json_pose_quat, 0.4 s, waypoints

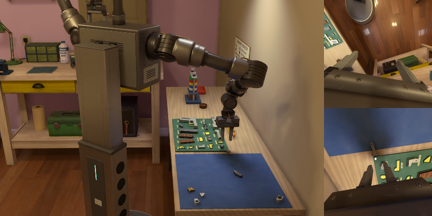R 339 -447 65, 0 0 -100, -62 78 0, 31. L 366 430 578, 0 0 -100, 0 100 0, 110. Base. Camera -1204 -1049 863, 78 51 -36, 54 -84 0
{"right": {"position": [0.339, -0.447, 0.065], "rotation": [0.002, -0.330, 0.944, -0.002], "gripper": 0.031}, "left": {"position": [0.366, 0.430, 0.578], "rotation": [0.001, 0.001, 1.000, 0.001], "gripper": 0.110}, "base": [0.000, 0.000, 0.000]}

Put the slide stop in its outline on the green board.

{"right": {"position": [0.323, -0.470, 0.036], "rotation": [-0.001, -0.360, 0.933, -0.001]}, "left": {"position": [0.366, 0.429, 0.578]}}
